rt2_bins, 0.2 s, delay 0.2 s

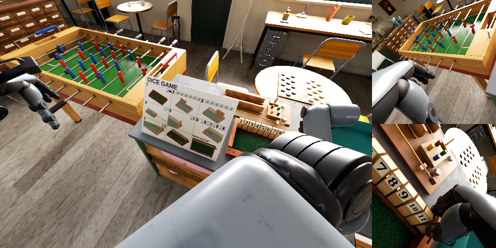R 58 -683 72, -40 4 -92, 58 -76 -29, 9, tips 17 34 123, 25 60 124, 6 59 124, -14 43 56. L 516 123 354, 0 0 -100, -100 0 0, 96, tips 17 13 122, 29 -106 123, 6 -107 125, -18 -107 121. Base. Head -34 54. Camera 111 -41 624, 49 -33 -81, -56 -83 0

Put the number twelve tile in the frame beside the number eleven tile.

0 128 127 128 128 128 128 216 128 126 128 128 130 128 128 130 128 128 128 128 128 128 128 128 128 128 0 128 128 128 128 128 128 128 128 128 128 128 128 128 128 128 128 128
